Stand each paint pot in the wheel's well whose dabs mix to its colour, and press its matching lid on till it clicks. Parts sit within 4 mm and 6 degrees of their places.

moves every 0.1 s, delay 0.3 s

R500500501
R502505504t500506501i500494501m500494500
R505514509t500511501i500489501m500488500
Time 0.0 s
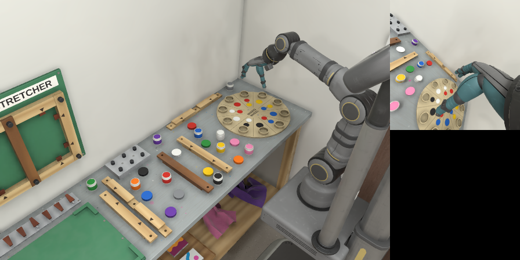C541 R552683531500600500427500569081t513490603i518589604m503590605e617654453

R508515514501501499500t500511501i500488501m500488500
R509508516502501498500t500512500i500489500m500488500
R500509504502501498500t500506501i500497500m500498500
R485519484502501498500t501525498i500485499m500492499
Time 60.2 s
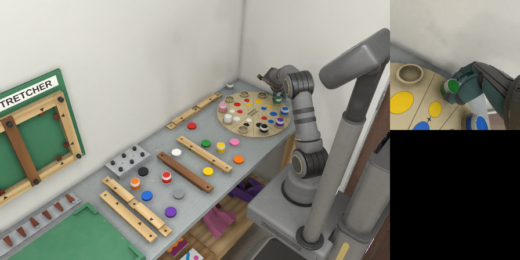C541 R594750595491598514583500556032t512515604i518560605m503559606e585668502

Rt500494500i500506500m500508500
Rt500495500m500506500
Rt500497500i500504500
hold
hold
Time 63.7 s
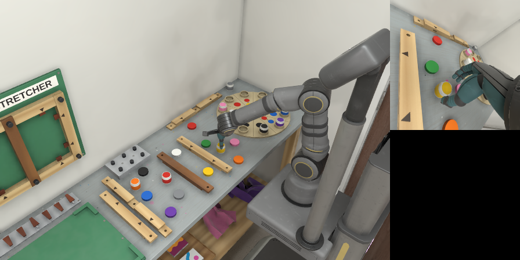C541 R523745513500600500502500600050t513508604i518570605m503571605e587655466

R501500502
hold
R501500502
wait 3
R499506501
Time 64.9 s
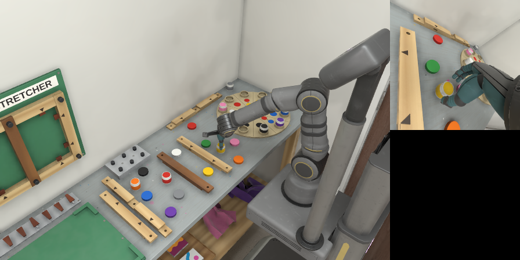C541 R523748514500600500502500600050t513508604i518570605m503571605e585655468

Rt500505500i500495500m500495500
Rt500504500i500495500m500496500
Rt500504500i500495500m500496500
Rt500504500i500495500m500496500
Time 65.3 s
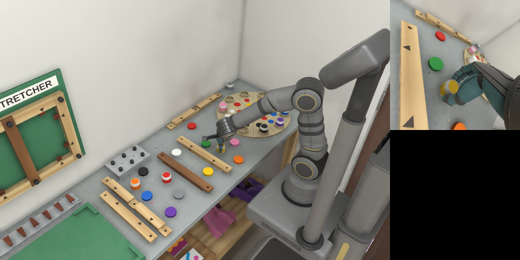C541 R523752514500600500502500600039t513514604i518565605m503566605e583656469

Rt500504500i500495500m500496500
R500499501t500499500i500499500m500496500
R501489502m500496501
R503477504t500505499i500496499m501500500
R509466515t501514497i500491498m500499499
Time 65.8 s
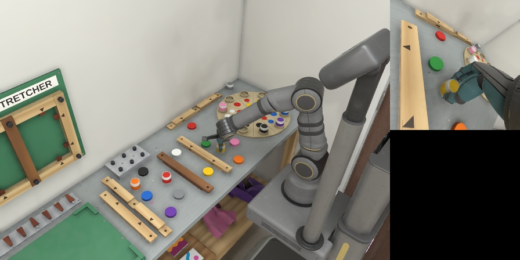C541 R523752514500600500502500600032t513516605i518561606m503561605e583656469

R516463527t501516497m500498498
R524468540t501514497i499491498
R529477548t501514497i499490498m500496499
R532487553t501516497i499489497m500495499
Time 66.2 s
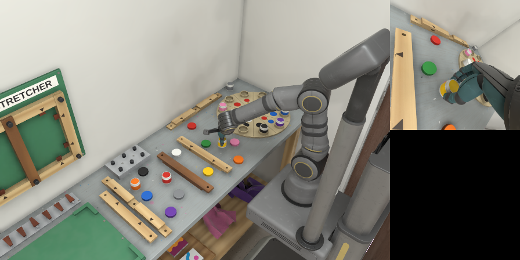C541 R525742519500600500502500600030t513517604i518560605m503560605e589654465

R533494555t501517496i499487497
R533498555
R533499555
R533499555
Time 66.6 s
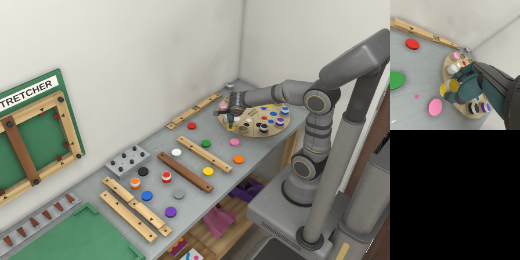C541 R536736537500600499502501600029t513518604i518560605m503560605e592654466

R533500555
R533500555
R533500555
R533500555
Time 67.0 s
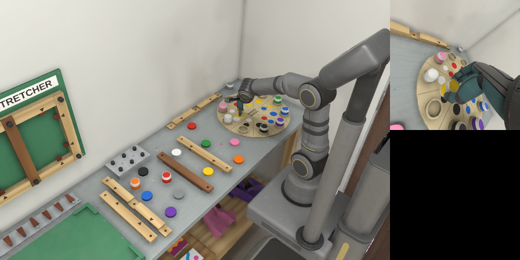C541 R547735557500600499502501600029t513518604i517559605m503560605e589655473

R534500555
R534500555e504514537
R533499555
R533500554
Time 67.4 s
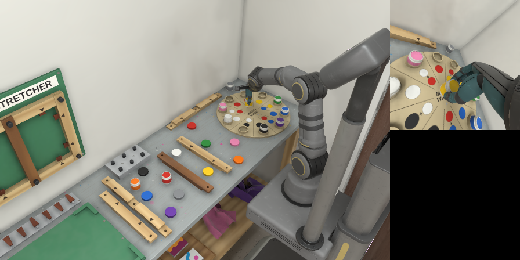C541 R558736577500600499502501600029t513518604i517559605m503560605e587658484

R532502554
R531509551
R528517547
R518524531
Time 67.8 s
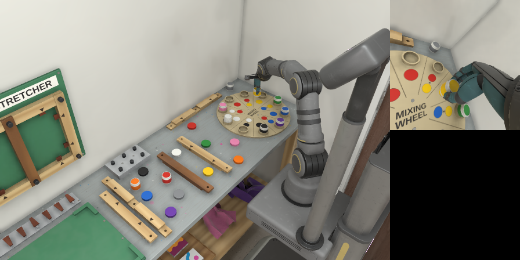C541 R570736597500600499502501600029t513518604i517559605m503560605e589665499

R508525515
R501518503
hold
hold
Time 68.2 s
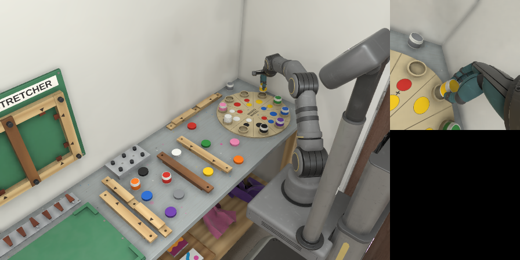C541 R577743610500600499502501600029t513518604i517559605m503560605e591674510

hold
hold
hold
hold
R499499499
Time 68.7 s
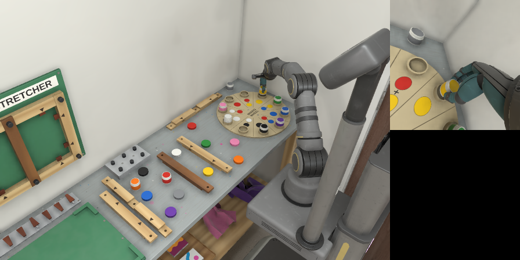C541 R577745610500600500502500600029t513518604i517559605m503560605e591675510

hold
hold
R500500499
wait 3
R500501500
R500504500
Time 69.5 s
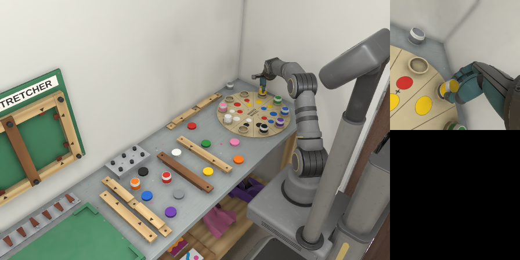C541 R577745610500600500502500600029t513518604i517559605m503560605e591675510

R500505500
R500506500
R499506500
R499506500
R500507500
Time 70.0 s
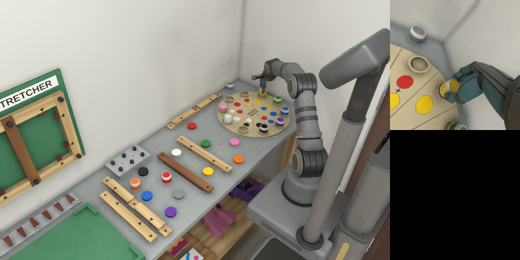C541 R577747610500600500502500600029t513518604i517559605m503560605e591675510

R500506500t501512498i500491498m501496499
R500504500t500503500i500497500m500499500
Rt500499500i500501500m500501500
Rt500499500i500502500m500502500
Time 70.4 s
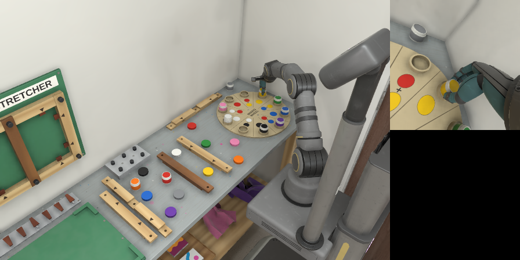C541 R577749610500600500502500600029t513518604i517559605m503560605e591676511

Rt500499500i500502500m500502500
Rt500498500i500503500m500503500
Rt500494500i500507500m500506500
Rt500495500
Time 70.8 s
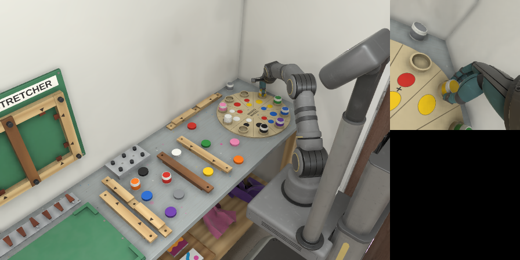C541 R577750610500600500502500600033t512516605i518561606m503561605e591676511

hold
hold
hold
hold
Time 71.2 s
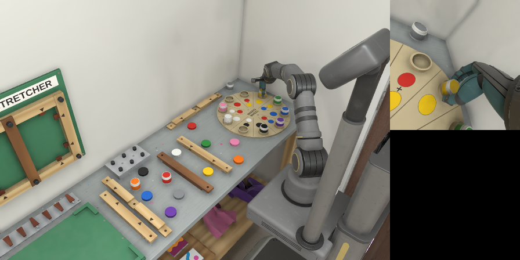C541 R577750610500600500502500600044t512511605i518568606m503567605e591676511

R499489501500501502500
R496479503501503505500t500498500i500502500m501502500
R485471508501505510500m501503500
R473471515502507514500
R461478521502509517500
R454487524502509518500
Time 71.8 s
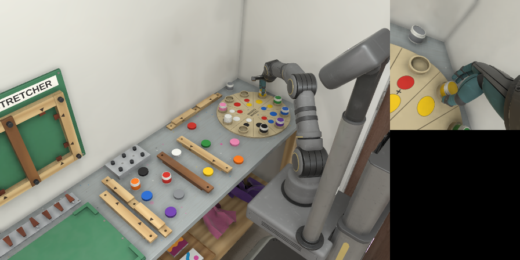C541 R576745610496600500505500600046t512510605i518569606m503569605e591675510

R451495525503509519500
R450499525504509519500
R450505525505509518500
R453510524505509517500
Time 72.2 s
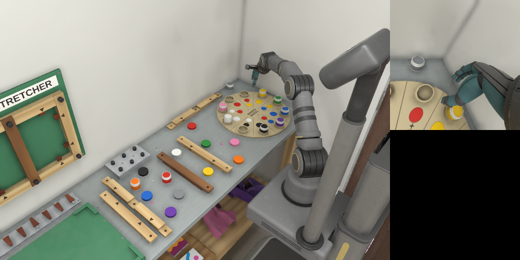C541 R561738617476597503515500599049t512509605i518570606m504570605e587681515

R468517516504507512500
R485520508503504508500
R497515502
hold
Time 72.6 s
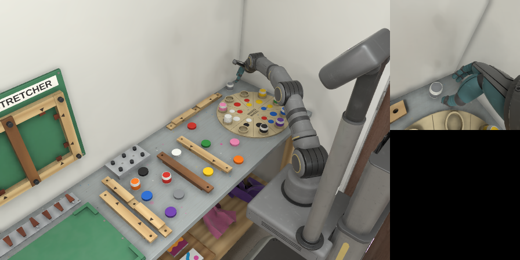C541 R543740626456589511526500597049t512509605i518570606m504571605e581693520

hold
hold
R499506500
R497512500
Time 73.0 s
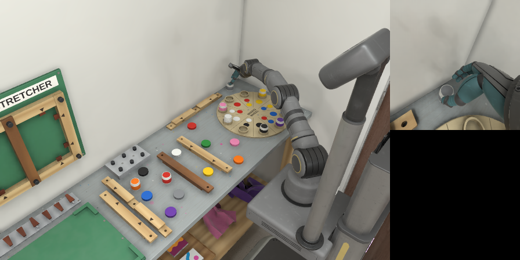C541 R541745627452587514528500596049t512509605i518570606m504571605e581694520

R496516500
R496516501t500503500i500498500m500497500
R497512501t500505500i500496500m500495500
R498508501i500496500
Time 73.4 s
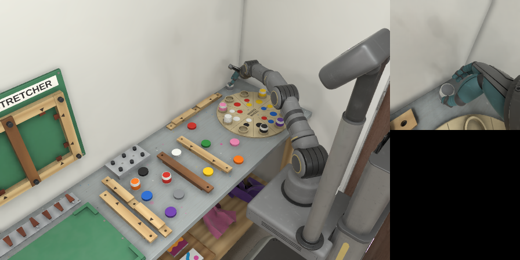C541 R540747627452587514528500596049t512509605i518570606m504571605e580695521

Rt500504500i500495500m500495500
Rt500504500i500495500m500495500
Rt500504500i500494500m500495500
Rt500504500i500494500m500495500
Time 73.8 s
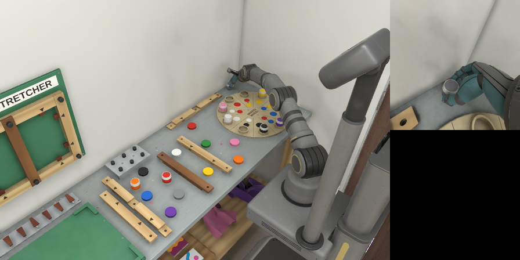C541 R539752627452587514528500596041t512513605i518567606m504566605e580697521

R500500500t500504500i500494500m500495500
R500498500t500500499i500499500m500495500
R500489499500498500500t501505499i500496499m500499500
R500478496500496500500t501513498i500492498m500498499
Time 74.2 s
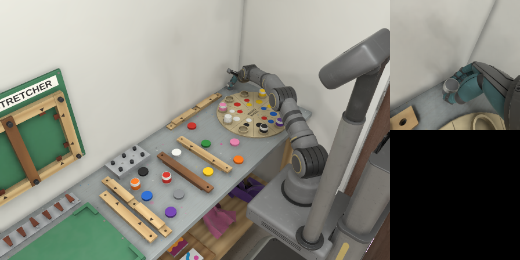C541 R539752627452587514528500596033t512516605i518561606m504561605e580697521

R502467485500491500500t502520496i500489497m500497498
R504463472500487500500i500489497m500495498
R505467458500483500500t501519495i499487497m500494498
R505476448500482500500
